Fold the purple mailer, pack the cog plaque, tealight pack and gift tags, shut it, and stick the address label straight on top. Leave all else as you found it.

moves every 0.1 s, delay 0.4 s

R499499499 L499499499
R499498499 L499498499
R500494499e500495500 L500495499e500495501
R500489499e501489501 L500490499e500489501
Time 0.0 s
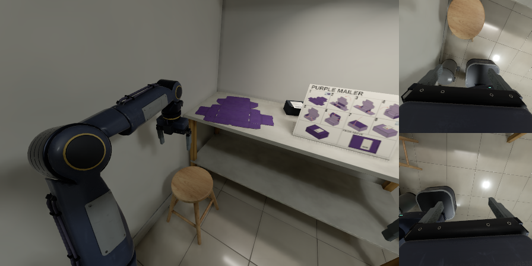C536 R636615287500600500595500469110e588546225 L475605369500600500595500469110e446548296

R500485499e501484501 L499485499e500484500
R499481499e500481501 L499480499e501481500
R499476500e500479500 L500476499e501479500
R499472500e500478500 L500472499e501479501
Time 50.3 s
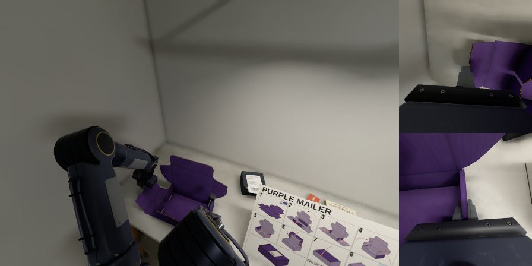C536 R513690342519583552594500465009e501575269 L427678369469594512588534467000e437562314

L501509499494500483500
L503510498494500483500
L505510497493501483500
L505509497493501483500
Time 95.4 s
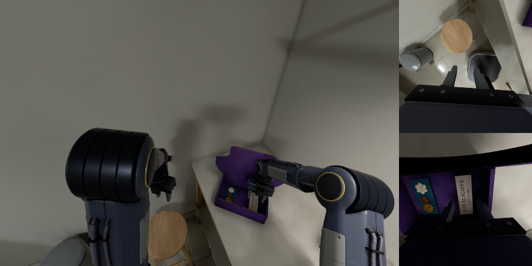C536 R571678357500600501593500464053e578574295 L462655342499600500595501468039e472543285

R527456473500497500540
R528459473499496500540
R530462471499496500540
R531466468499497500538
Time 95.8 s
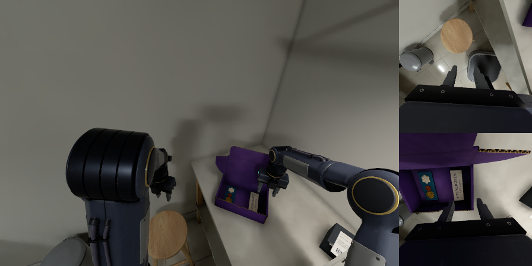C536 R578656350500600501594500467053e582562283 L462655342499600500595501468039e472543285

R533476464500497500500
R536485461500497500500
R536496459500498500500
R535506459499498500500
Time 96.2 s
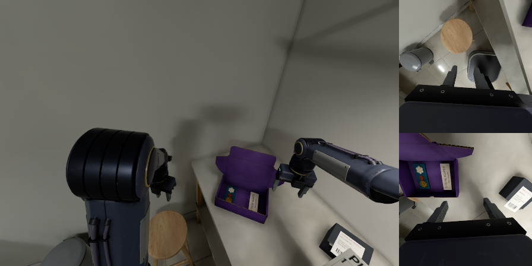C536 R590640339500600500596500472093e587554267 L462655342499600500595501468039e472543285

R535512458
R535515459500499500500
R535515458500499500500
R536515457500499500500
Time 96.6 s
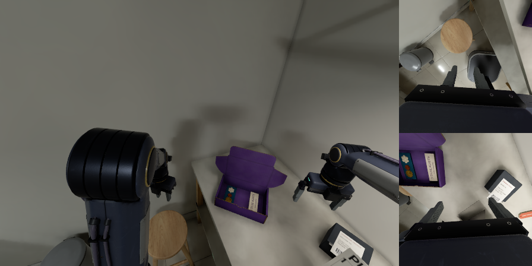C536 R605635323500600501597500475110e590549252 L462655342499600500595501468039e472544285

R535515459500498499500
R535515459
R535515458500499500500
R535514458500499500500
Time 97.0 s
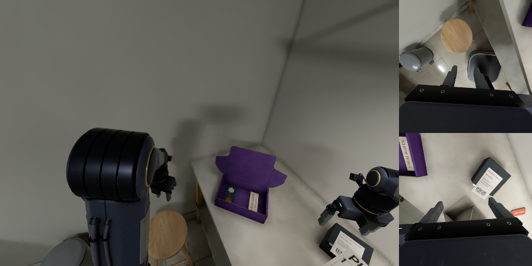C536 R621642306499600500597501477110e592548242 L462655342499600500595501468039e472544285

R534514459
R534515459500499499500
R534516459500498500500
R534517460500497500500
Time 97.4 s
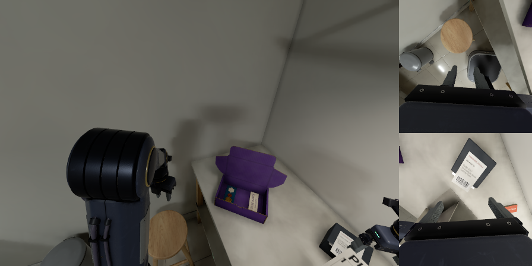C536 R636648289499600500598501479110e594548237 L462655342499600500595501468039e472544285

R535518461500497499500
R535519461500497499500
R535521461500496500500
R534522463500495500500
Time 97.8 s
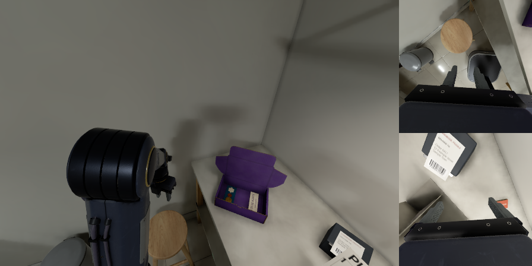C536 R651655272499600500598501482110e598550236 L462655342499600500595501468039e472544285

R534523463500495499500
R534524463500495499500
R530528468500496499500
R522533476500497499500
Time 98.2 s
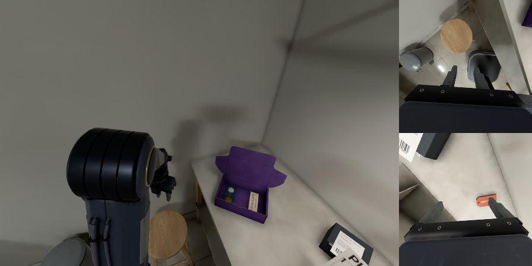C536 R667664256499600500599501487110e606556238 L462655342499600500595501468039e472544285

R513528486500498499500
R506518492
R502507496
hold
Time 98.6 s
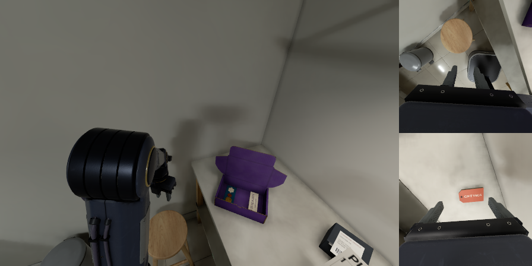C536 R680676242499600500600501494110e618567237 L462655342499600500595501468039e472544285

hold
R499499500
hold
hold
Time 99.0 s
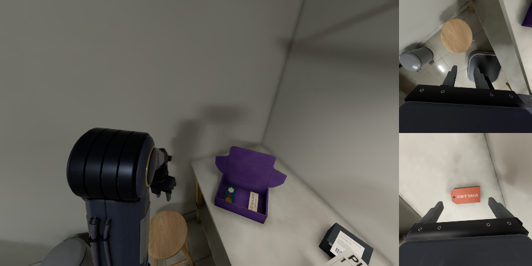C536 R683683239500600500600500495110e624573236 L462655342499600500595501468039e472544285

hold
R498499501
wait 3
R498508500500499500494
R498517501
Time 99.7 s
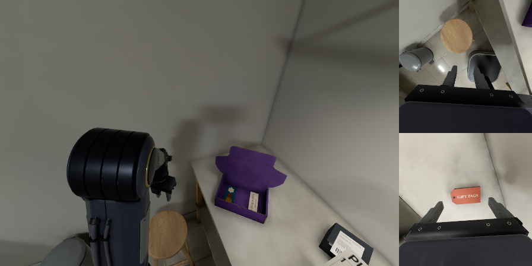C536 R683683239500600500600500495110e624573236 L462655342498600500595501468039e472544285

R498522501
R499519500
R498515500
R499509499
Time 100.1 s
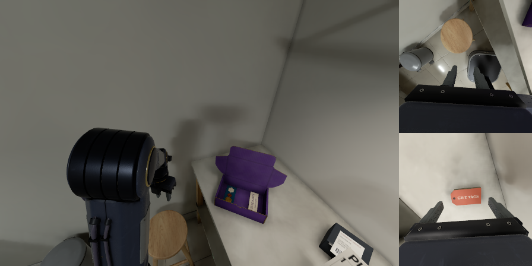C536 R683685240500600500600500496110e624574236 L462655342499600500595501468039e472544285

R499504499
hold
hold
R499499500500500500467
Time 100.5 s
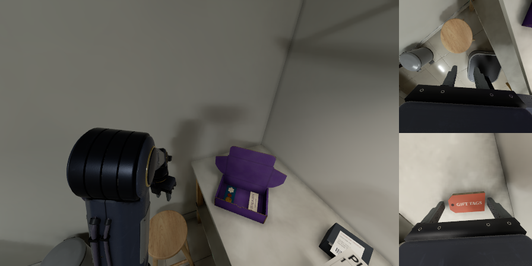C536 R683693240500600500600500496104e627579237 L462655342498600500595501468039e472544285

hold
hold
hold
hold
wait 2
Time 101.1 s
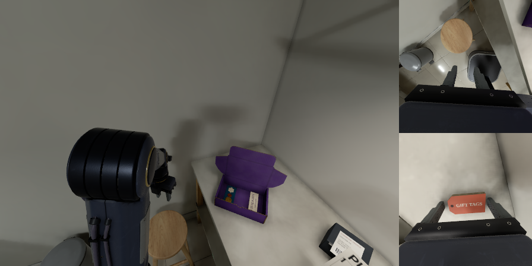C536 R683694240500600500600500496104e628579237 L462655342498600500595501468039e472544285

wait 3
R496478503500499500500
R492459508500497500500
R483457519500495499500
R474467530500492500500
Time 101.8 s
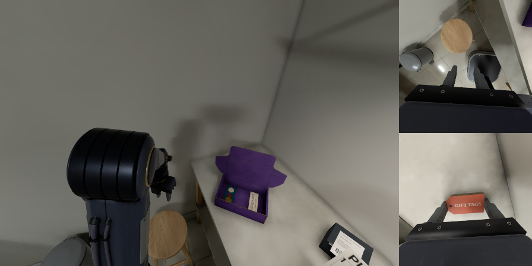C536 R683694240500600500600500496084e628580237 L462655342498600500595501468039e472544285

R471474536500490500500
R469477538500490500500
R468479538500490500500
R468481537500490501500
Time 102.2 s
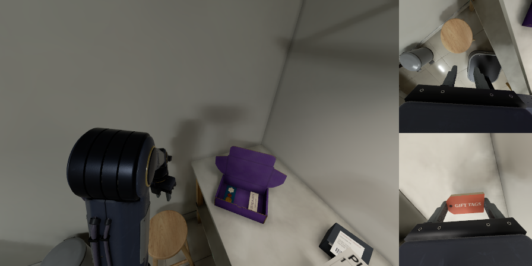C536 R678680246500600500600500501084e622570237 L462655342498600500595501468039e472544285

R468483538500489501500
R467483539500488500500
R465485539500487500500
R465487538500487500500
